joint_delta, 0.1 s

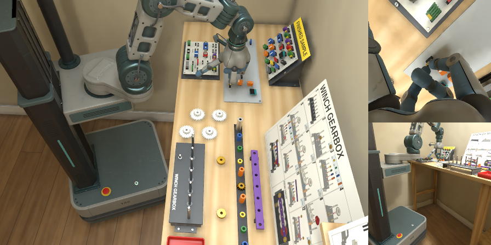R joints 46 -42 14 110 0 56 17, 530 -143 846, 0 0 -100, 94 -35 0, 84, tips 0 -126 136, 10 0 154, 0 -23 110, -10 0 154. Torso joints 477. Base. Camera 114 -912 1725, 17 57 -81, 96 -29 -1

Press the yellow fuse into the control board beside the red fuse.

R497502485490500525500500t500500500i486500491m500500500r514500491 B500500500
